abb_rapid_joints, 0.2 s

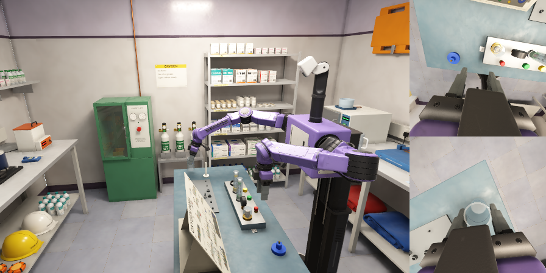R joints 99 37 52 54 -55 -62 44, 695 -389 97, 29 -7 -95, -23 -97 0, 55. L joints 132 69 52 127 -47 -100 84, 402 259 213, 1 0 -100, 0 -100 0, 48. Torso joints 827. Base. Camera 727 1163 792, -8 -95 -32, -100 9 -1
T_ROB_R: MoveAbsJ [99.3,36.6,51.6,53.7,-54.9,-62.3,43.7], vmax, fine, tool0;
T_ROB_R: g_MoveTo 54.6;
T_ROB_L: MoveAbsJ [132.4,69.1,52.1,127.5,-46.9,-99.9,83.6], vmax, fine, tool0;
T_ROB_L: g_MoveTo 47.8;
Set_torso [826.6];
Set_base [0.0,0.0,0.0];

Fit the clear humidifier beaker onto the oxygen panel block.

T_ROB_R: MoveAbsJ [110.4,39.6,46.8,70.9,-58.4,-64.0,56.5], vmax, fine, tool0;
T_ROB_R: g_MoveTo 44.6;
T_ROB_L: MoveAbsJ [132.4,69.2,52.0,127.5,-46.9,-100.0,83.6], vmax, fine, tool0;
Set_base [-0.1,0.0,0.0];
